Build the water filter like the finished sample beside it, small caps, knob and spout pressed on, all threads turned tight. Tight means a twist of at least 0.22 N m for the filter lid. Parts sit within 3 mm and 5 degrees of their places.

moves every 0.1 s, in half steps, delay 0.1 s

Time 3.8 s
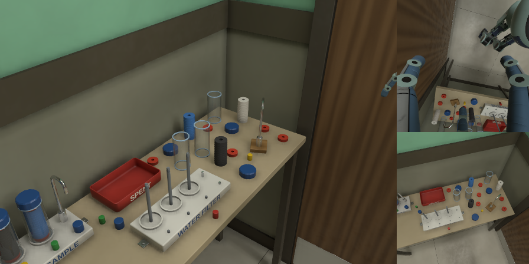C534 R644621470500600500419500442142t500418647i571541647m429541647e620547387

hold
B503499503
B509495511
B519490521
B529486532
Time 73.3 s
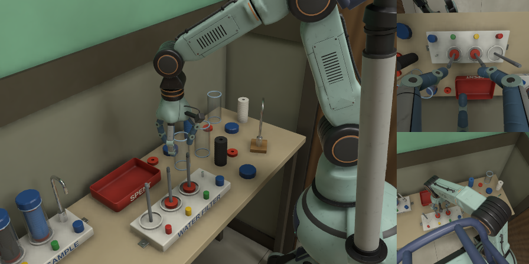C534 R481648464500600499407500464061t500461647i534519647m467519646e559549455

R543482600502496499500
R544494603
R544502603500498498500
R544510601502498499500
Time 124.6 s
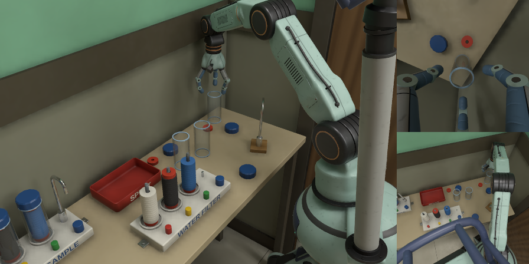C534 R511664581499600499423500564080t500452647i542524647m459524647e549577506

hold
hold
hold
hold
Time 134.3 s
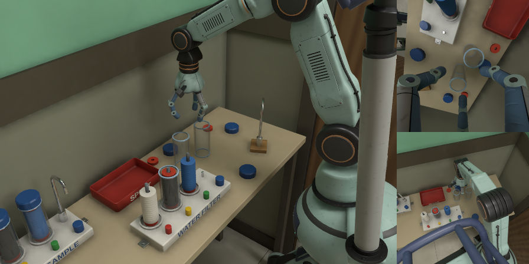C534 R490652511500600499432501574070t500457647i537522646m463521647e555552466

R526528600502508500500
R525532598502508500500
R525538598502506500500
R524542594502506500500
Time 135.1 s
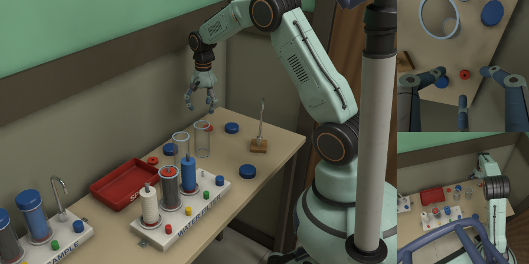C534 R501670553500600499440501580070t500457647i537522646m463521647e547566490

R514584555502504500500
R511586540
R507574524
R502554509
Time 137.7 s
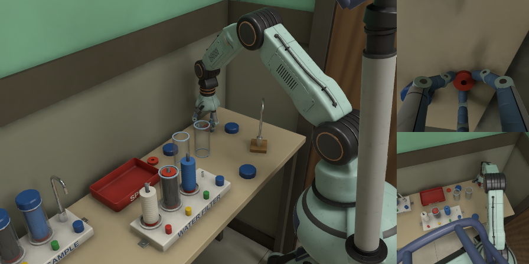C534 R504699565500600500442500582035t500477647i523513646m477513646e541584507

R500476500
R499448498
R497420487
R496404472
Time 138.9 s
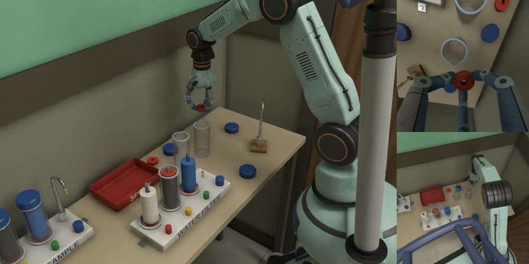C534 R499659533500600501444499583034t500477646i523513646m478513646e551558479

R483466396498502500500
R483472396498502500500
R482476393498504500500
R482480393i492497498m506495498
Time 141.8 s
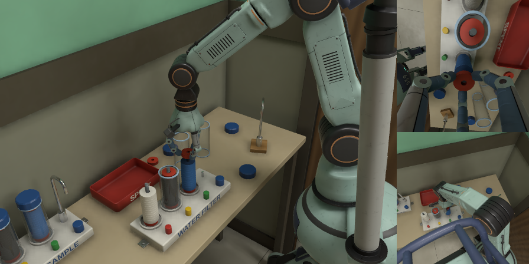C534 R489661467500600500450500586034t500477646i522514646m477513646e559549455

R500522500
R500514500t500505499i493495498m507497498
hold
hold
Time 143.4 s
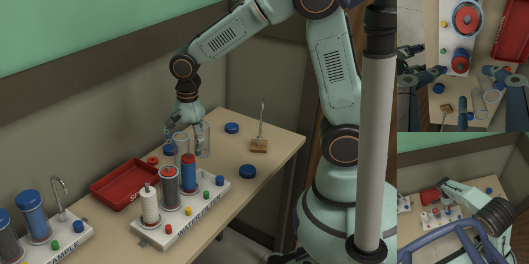C534 R490654476500600500451500587079t500452647i541524647m459524647e563548456

R517484603500506500500
R517500604
R519508605500504500500
R519518603
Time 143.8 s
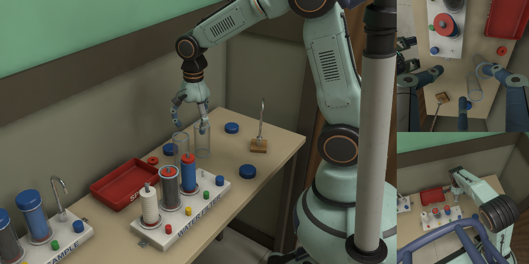C534 R494652496499600499453501588080t500452647i542524647m459524646e562549459

R519526603502504499500
R515536594502506499500
R514544583
R511544560502502500500
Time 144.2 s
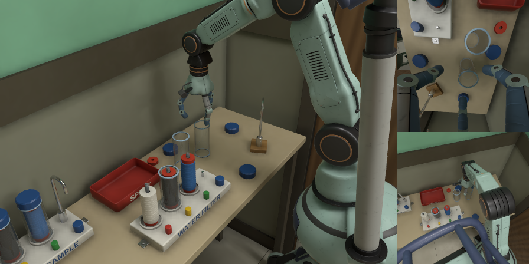C534 R497658517500600499457501590080t500452647i542524647m458524646e556552468

R507538532502502500500
R504524511
hold
hold
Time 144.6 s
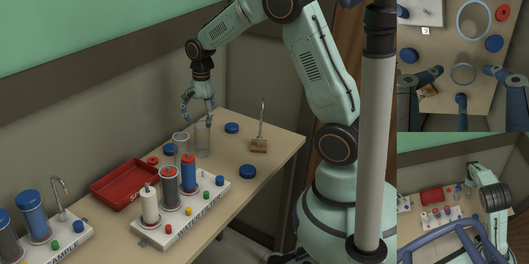C534 R499665524500600499457501590080t500452647i542524647m458524646e552556474

hold
R498524501t500505500i496498500m504498500
R500548502
R500554500t500505500i496498500m504498500
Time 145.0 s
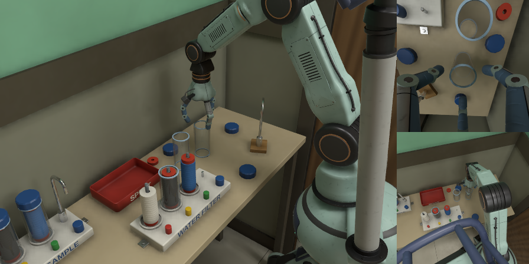C534 R499668524500600499457500590076t500454647i540523647m460523647e551556475

R500544498t500506500i495497500m504498500
R500524498t500506500i495497500m504498500
Rt500506500i495497500m504498500
Rt500506500i495497500m504497500
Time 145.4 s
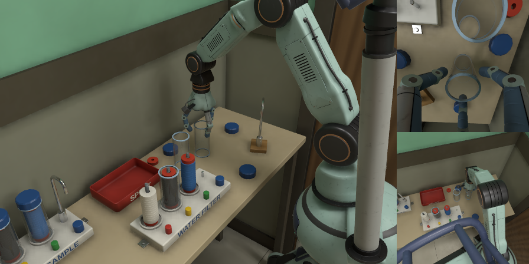C534 R498676524500600500457500590064t500461647i535520647m464521647e548559478

Rt500506500i495497500m504497500
Rt500506500i495497500m504497500
Rt500501500i495497500m504498500
R500496500i499499499m501500500
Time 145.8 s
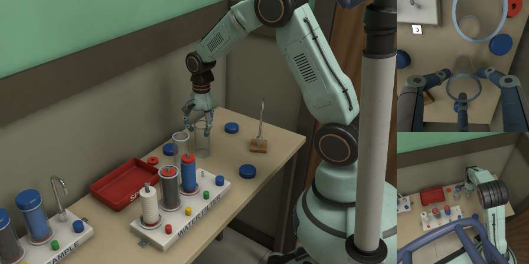C534 R498676524500600500457500590054t500467647i531518647m468518647e548559478

R500478502t500508498i492495497m507496498
R500452502t500515495i485491494m515492495
R500426500t500519493i479488491m520488492
R500408498
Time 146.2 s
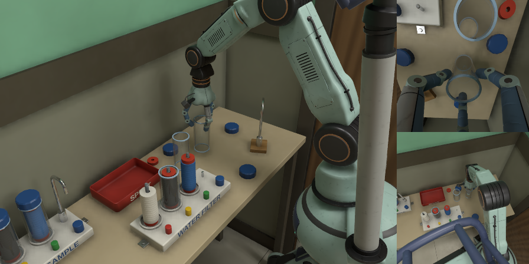C534 R498669524499600500457500590052t500469647i530518647m469518646e550558476

R498402491t500516494
R495402478500500498500i480487492m520488492
R491408459
R488416444
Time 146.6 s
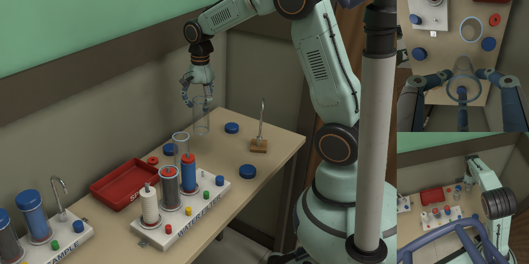C534 R498648520500600500457500590051t500469646i529518646m469517646e557552469

R488430429
R485442421
R483450414
R482458410
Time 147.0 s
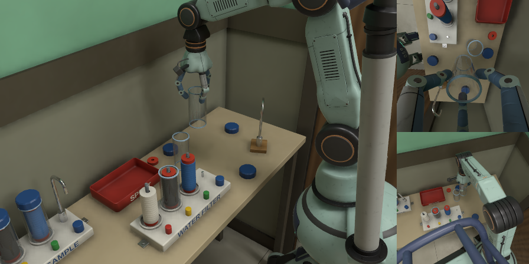C534 R495633504500600500457500590051t500469646i529518646m469517646e565548460

R481466405
R481474403
R482482401
R481490403
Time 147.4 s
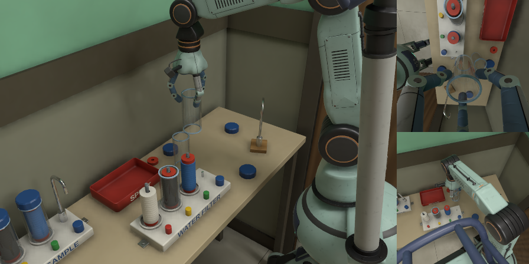C534 R491626481500600501457500590051t500469646i529518646m469517646e571546454

R485502414
R487512433
R493524461
R497534487
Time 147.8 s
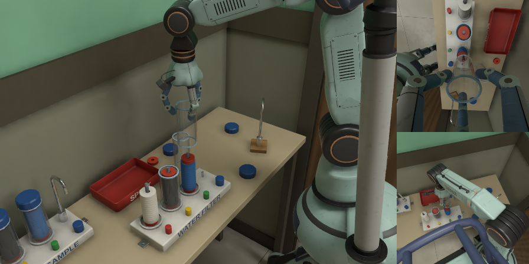C534 R488628467501600500457500590051t500469646i529518646m469517646e571546453

R500524498500498502500
hold
hold
Rm520489493
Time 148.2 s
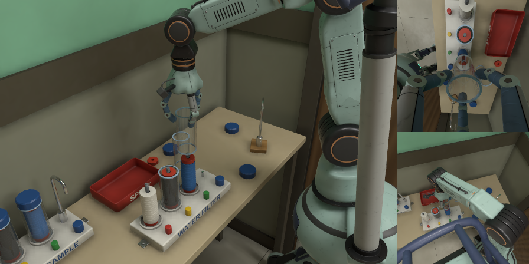C534 R488631466500600500457500590051t500469646i529518646m469517646e571546453

R500502500
R500510500499500498500
R502520499
R500536500
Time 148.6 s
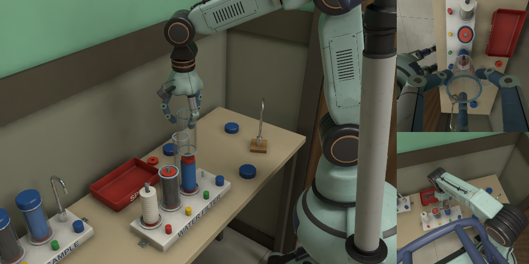C534 R488633466501600500457501590051t500469646i530518646m469518646e570546453

R500552500
R502572499
R502588499
R500594500
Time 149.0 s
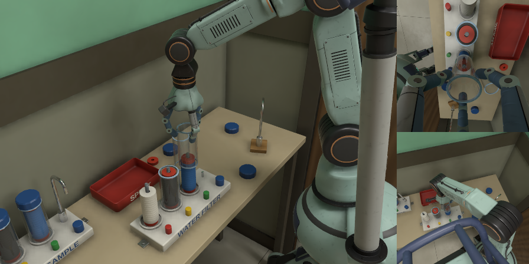C534 R488646466501600500457501590051t500469646i530518646m469518646e566547454

R500590500
R500572498
R502552499
R502526500
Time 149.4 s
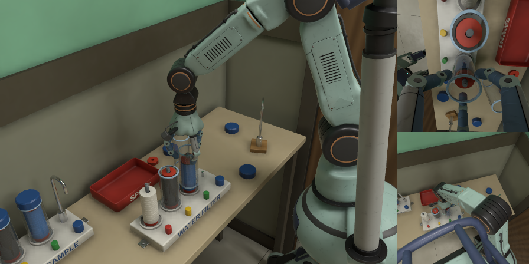C534 R488663466501600500457501590051t500469646i530518646m469518646e558550455

hold
R500498500
hold
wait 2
R498504501
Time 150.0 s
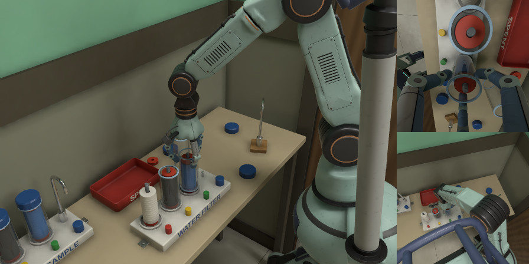C534 R488666466501600500457501590051t500469646i530518646m469518646e556550456

R497508503
R498510501
R500510500
R500508500
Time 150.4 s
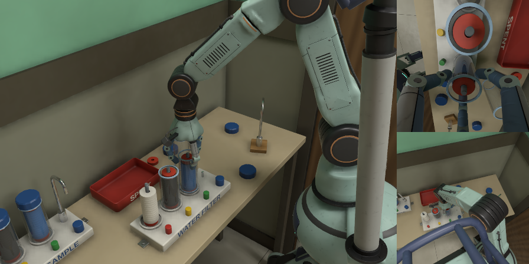C534 R488667466501600500457501590051t500469646i530518646m469518646e555551456

R500508500
R500506500
R500506500
hold
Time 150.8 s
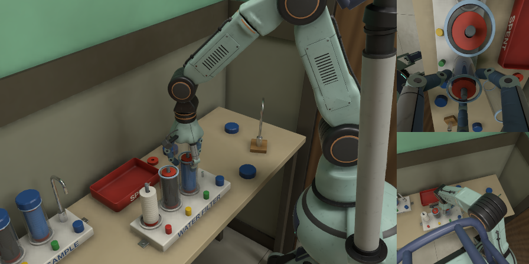C534 R488669466501600500457501590051t500469646i530518646m469518646e554551456

Rt500515495i480488493m520489492
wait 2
R500502500500502500500t500508498i489494497m511494497
Rt500500499i499500500m500500501
Rt500498500i502501500m498501500
Rt500496500i503502500m497502500
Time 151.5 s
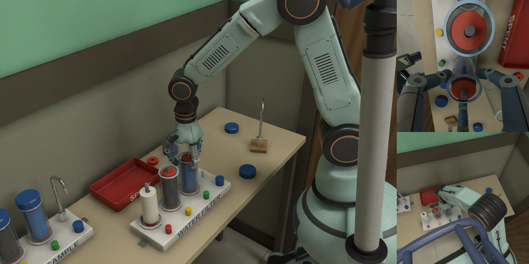C534 R488669466501600500458501591052t500468646i530518646m469518646e554551456

R500498500500498500500t500489500i507504500m492504500
R500490500t500489500i508504500m492505500
R498468501t500493500i504502500m496502500
R495448505m499500500
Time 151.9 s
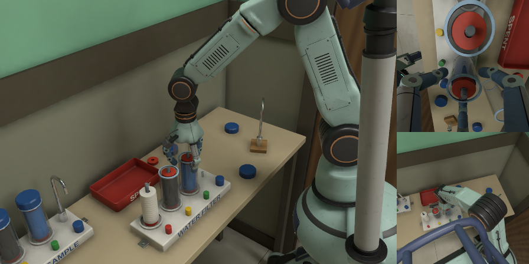C534 R488668466501600500457500590068t500459646i536521647m463522647e554551456

R482434525m502499500
R467430546500498502500
R452444567501496502500
R443468579503496503500
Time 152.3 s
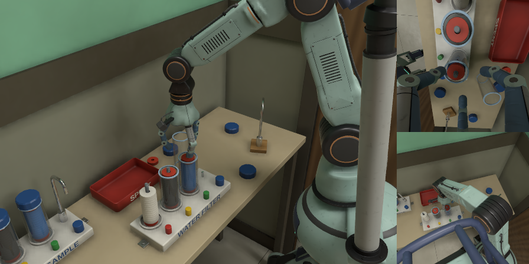C534 R483653473499600500456500590070t500457646i537522647m462522647e557550457

R439492585503496503500
R437508586503496503500
R440528583503496505500
R443546579503496505500
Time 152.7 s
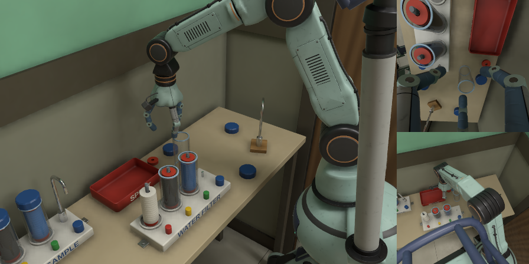C534 R471651489498600501453498588070t500457646i537522647m463522647e548555462

R449562570503496505500
R455576561503496505500
R464588547
R471598536501498502500
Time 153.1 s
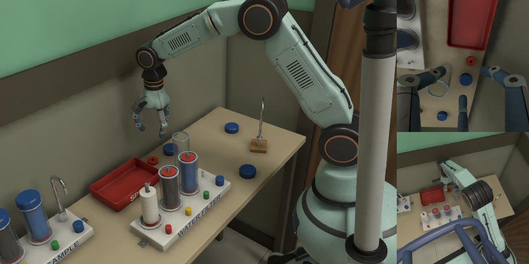C534 R460664505495600502451496587070t500457646i537522647m463522647e535565471

R482602525501498502500
R491598512
R497580503
R500558500
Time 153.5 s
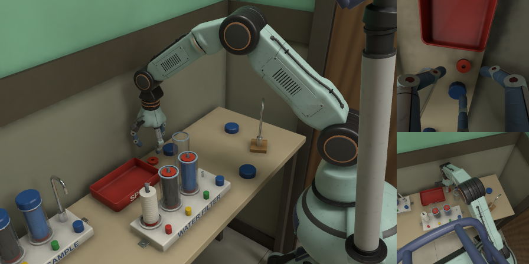C534 R456685511495600502450495586070t500457646i537522647m463522647e525577477

R500530500
hold
hold
hold
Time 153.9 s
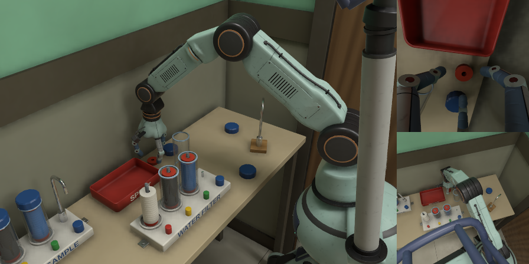C534 R455693511494600503450495586070t500457646i537522647m463522647e522580478

R496512499t500505500i496497500m504497500
R494524499502500500500
R494532501t500505500i496497500m504497500
R498534501t500505500i496497500m504498500
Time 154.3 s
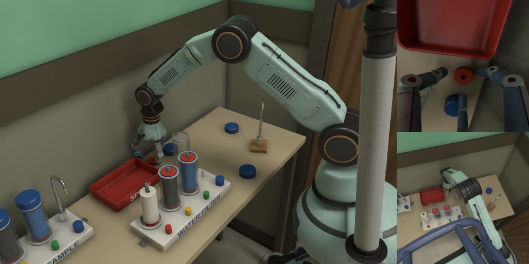C534 R454696511494600504450494586063t500461646i535520647m466520647e521582479

R500522500t500505500i496498500m504498500
R500508500t500503499i496498499m504498499
Rt500508498i490495497m510494497
Rt500513496i484491494m516491494
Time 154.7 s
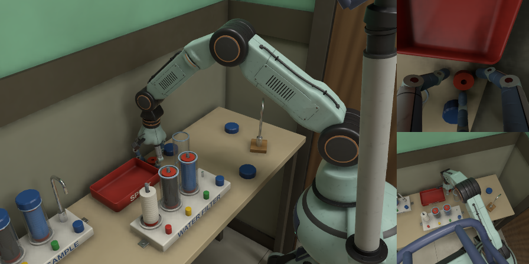C534 R454699511494600503450494586054t500465646i530517646m470517646e520584479

Rt500513497i485491495m515492495
Rt500503500i497498500m503498500
R500500500t500500501m500500501
Rt500500501
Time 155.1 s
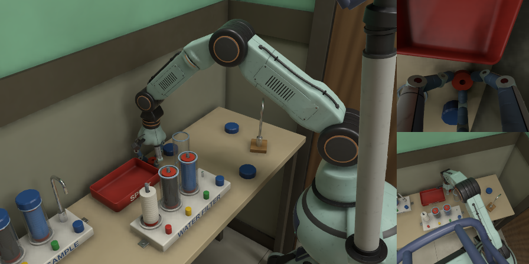C534 R454700511494600504450494586036t500473644i522513644m478512644e520584479

Rt500502501i497499500m503499500
Ri497498500
hold
Rt500503500i496497499m504498499
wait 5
R501478496500498502500
R500452490500496502500
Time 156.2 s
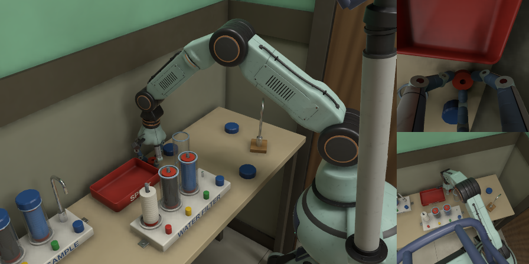C534 R454699511494600503450494586035t500474646i522513645m479512645e520584479

R502426474502492500500i495498499
R504414456500486498500
R504414437500482500500
R505422425500478500500
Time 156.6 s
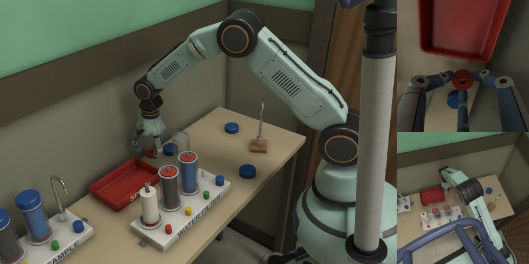C534 R455685506493600503445494583035t500474646i522513646m479512645e525575474

R508432420500476498500t500503499
R508436414498474500500
R509442410498474500500
R509448408500474500500
